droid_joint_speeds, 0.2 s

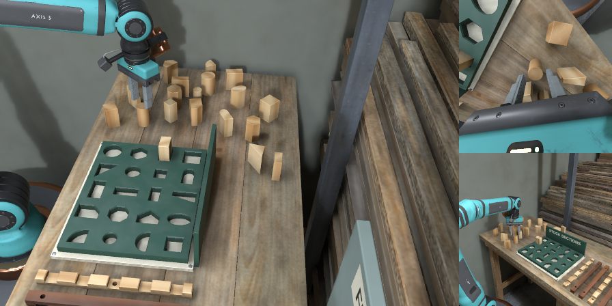R joints -18 -17 118 0 78 -32, 460 127 82, 0 0 -100, -76 65 0, 43. Camera 695 -863 791, 0 75 -67, 100 3 4

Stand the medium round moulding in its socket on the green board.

[0.00, 0.01, 0.03, 0.00, -0.04, 0.00, 0.61]
